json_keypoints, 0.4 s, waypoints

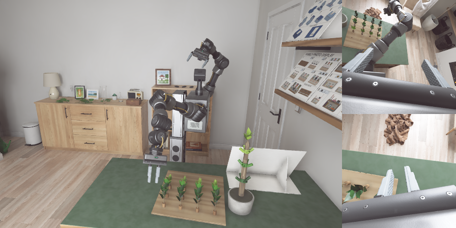R -66 -909 1024, 4 -52 -86, -90 -39 20, 26. L 29 -175 1533, -32 -74 -59, -93 13 35, 110. Base. Camera 211 -1751 1627, -21 93 -29, 97 23 1
{"right": {"points": [-70.7, -847.3, 1127.0, -45.9, -900.3, 1019.8, -86.9, -918.2, 1028.8]}, "left": {"points": [68.2, -86.9, 1603.8, -31.1, -167.1, 1555.5, 89.5, -183.7, 1509.9]}, "base": [0.0, 0.0, 0.000]}

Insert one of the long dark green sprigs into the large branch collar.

{"right": {"points": [-156.6, -828.6, 1045.0, -92.8, -845.8, 942.3, -118.8, -883.3, 942.6]}, "left": {"points": [68.1, -87.1, 1604.4, -30.9, -167.5, 1555.9, 89.7, -183.3, 1510.0]}}
